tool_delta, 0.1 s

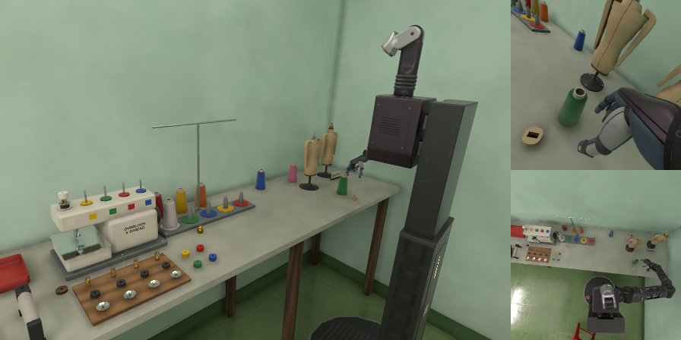R 556 519 1623, -10 97 -23, -86 3 50, 35, tips 13 7 105, 13 72 105, 6 37 62, -8 33 55, -17 33 50. Base. Camera 625, 1 30 95, 100 -5 0

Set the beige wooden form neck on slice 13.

R497491515497498501499t500500499i500500500m500500500r500500500l500500500 B500500500
